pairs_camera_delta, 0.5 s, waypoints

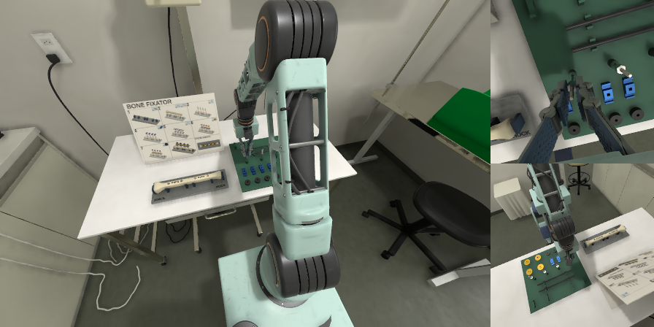R 7 -57 791, 3 62 78, 97 -21 13, 12. Base. Camera 1421, 0 -64 -76

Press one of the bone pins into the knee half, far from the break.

position x=-64 y=-20 z=-69 rotation rx=-0.4 ry=+0.0 rz=+0.0 grip=-12 | base forward=+0 left=+0 turn_left=+0.0
